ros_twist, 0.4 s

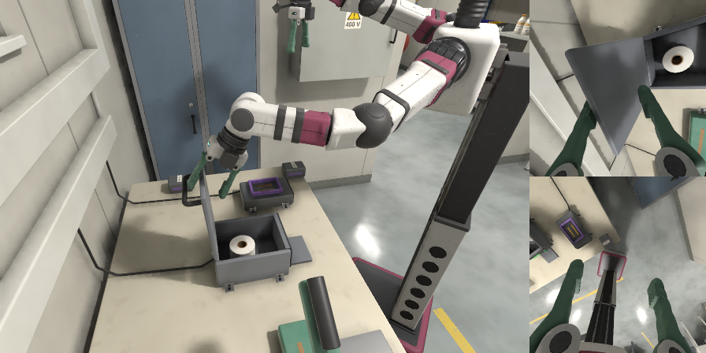R 525 39 492, 0 0 -100, 0 -100 0, 100. L 446 631 284, 35 35 -87, -62 -61 -49, 63. Camera 33 1034 700, 44 -70 -57, -84 -54 0

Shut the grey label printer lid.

right_twist: {linear: {x: 0.000, y: 0.000, z: 0.000}, angular: {x: 0.00, y: 0.00, z: 0.00}}
right_gripper: {position: 0.100}
left_twist: {linear: {x: -0.083, y: -0.081, z: -0.050}, angular: {x: 0.01, y: -0.02, z: 0.00}}
left_gripper: {position: 0.077}
